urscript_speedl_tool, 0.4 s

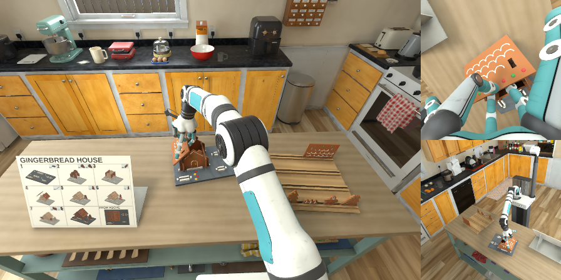R -132 652 686, -23 97 -4, 95 24 20, 28, tips 0 12 129, 111 -36 129, 16 23 151, -15 23 151, -117 -38 125. Base. Camera 1674, 0 68 73, 100 0 0

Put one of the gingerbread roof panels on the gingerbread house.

speedl(in_tool([0.001, 0.017, 0.011, -0.01, 0.00, 0.00]), a=5)
rq_move(233)
set_thumb([0.000, 0.000, 0.000])
set_index([0.000, 0.000, 0.000])
set_middle([0.000, 0.000, 0.000])
set_ring([0.000, 0.000, 0.000])
set_little([0.000, 0.000, 0.000])
set_base([0.000, 0.000, 0.000])
